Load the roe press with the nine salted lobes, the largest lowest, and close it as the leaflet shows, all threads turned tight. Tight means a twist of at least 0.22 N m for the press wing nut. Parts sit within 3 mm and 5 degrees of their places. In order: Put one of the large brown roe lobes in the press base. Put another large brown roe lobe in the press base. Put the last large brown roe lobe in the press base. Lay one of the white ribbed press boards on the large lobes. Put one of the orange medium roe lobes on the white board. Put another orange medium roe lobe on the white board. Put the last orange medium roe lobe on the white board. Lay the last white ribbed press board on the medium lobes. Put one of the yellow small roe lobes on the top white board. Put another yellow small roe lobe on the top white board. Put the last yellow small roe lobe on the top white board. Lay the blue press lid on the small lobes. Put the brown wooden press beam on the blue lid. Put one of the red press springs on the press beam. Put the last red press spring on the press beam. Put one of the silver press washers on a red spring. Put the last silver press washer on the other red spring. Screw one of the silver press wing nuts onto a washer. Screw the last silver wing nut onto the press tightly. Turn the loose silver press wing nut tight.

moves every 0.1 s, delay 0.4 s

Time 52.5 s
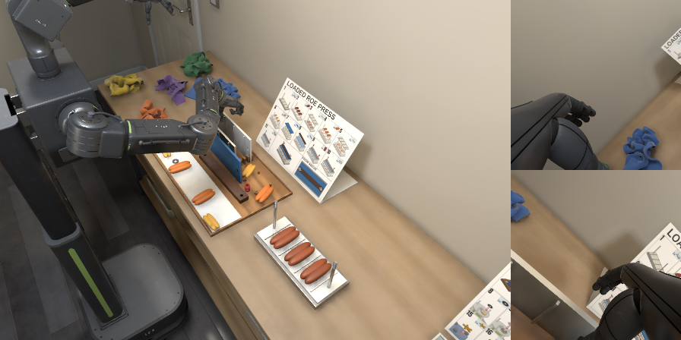C546 R475734558500600500583500556064t513502605i520577606m505581606r492534556l482533551e457684468 L408658611517598509414520453080t513510603i518411604m503410605r489410602l476412586e308642592

Rt500503500i500495500m500494500
Rt500499500i500498500m500499500
Rt500504499i500495499m500498499r500500499l500500499
Rt500502500i500499500m500498500r500501500
Rt500504499i500498499m500497499r500500499
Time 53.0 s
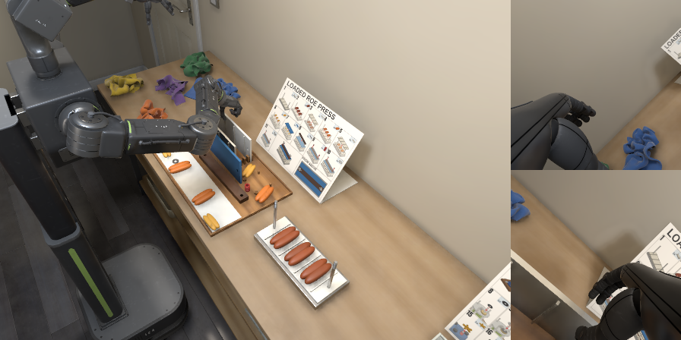C546 R475734558500600500583500556036t513515605i520564606m505563606r492534555l482533551e457684468 L408658611517598509414520453080t513510603i518411604m503410605r489410602l476412586e308642592

R499504498t499500500i500501500m500500501r500500501
R499510498m500501500
R499516499
R499517499
R499513499
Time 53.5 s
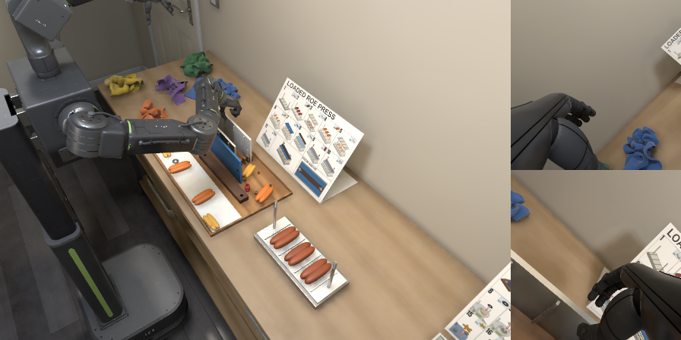C546 R475734558500600500583500556028t513519604i520559605m505560605r492534555l482533550e457684468 L408658611517598509414520453080t513510603i518411604m503410605r489410602l476412586e308642592

R500507498m500499500
hold
hold
hold
hold
